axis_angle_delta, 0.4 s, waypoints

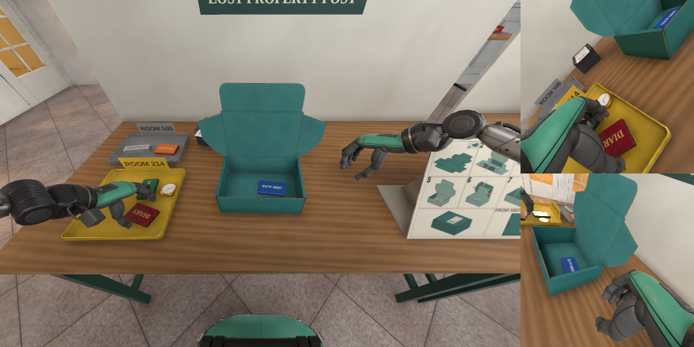R 493 -253 918, -9 24 -97, 82 58 6, 30, tips 15 24 124, 21 69 125, 4 69 125, -13 69 121, -28 72 110. L 420 346 824, 3 -1 -100, -94 34 -3, 74, tips 15 -2 125, 21 -91 126, 4 -91 125, -12 -91 121, -28 -93 108. Base. Head 0 39. Camera 146 0 1278, 68 0 -73, 0 -100 0

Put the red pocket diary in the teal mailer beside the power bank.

right position: 0.0 0.0 0.0; gripper: 3.0; thumb: 0.0 0.0 0.0; index: 0.0 0.0 0.0; middle: 0.0 0.0 0.0; ring: 0.0 0.1 0.0; little: 0.0 0.0 0.0
left position: 0.0 0.0 -2.7; rotation: 0.00 0.02 1.00 0.5; gripper: 7.4; thumb: 0.0 0.1 0.0; index: 0.0 0.0 0.0; middle: 0.0 -0.1 0.1; ring: 0.0 0.0 0.0; little: 0.0 0.0 0.0
base: 0.0 0.0 0.0
